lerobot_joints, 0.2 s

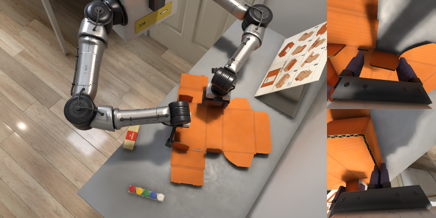R joints 75 49 -79 105 95 -88 -76, 486 -213 920, -17 20 -97, -75 -66 0, 3. L joints 85 13 -93 89 84 -86 28, 519 -19 908, 1 1 -100, 75 66 1, 81. Torso joints 285. Base. Camera 758 -596 1893, -32 35 -88, 66 75 6
{"right_j1.pos": 75.1, "right_j2.pos": 48.9, "right_j3.pos": -79.1, "right_j4.pos": 105.0, "right_j5.pos": 95.2, "right_j6.pos": -88.4, "right_j7.pos": -76.3, "right_grip.pos": 3, "left_j1.pos": 84.6, "left_j2.pos": 13.0, "left_j3.pos": -92.9, "left_j4.pos": 89.3, "left_j5.pos": 84.2, "left_j6.pos": -86.0, "left_j7.pos": 28.1, "left_grip.pos": 86, "t1.pos": 285.2, "forward.pos": 0.0, "left.pos": 0.0, "turn_left.pos": 0.0}

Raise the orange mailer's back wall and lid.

{"right_j1.pos": 74.4, "right_j2.pos": 49.2, "right_j3.pos": -79.4, "right_j4.pos": 105.5, "right_j5.pos": 94.4, "right_j6.pos": -87.3, "right_j7.pos": -74.7, "right_grip.pos": 0, "left_j1.pos": 85.2, "left_j2.pos": 12.2, "left_j3.pos": -92.1, "left_j4.pos": 91.3, "left_j5.pos": 85.3, "left_j6.pos": -87.0, "left_j7.pos": 30.4, "left_grip.pos": 84, "t1.pos": 284.5, "forward.pos": -0.2, "left.pos": -0.1, "turn_left.pos": 0.0}
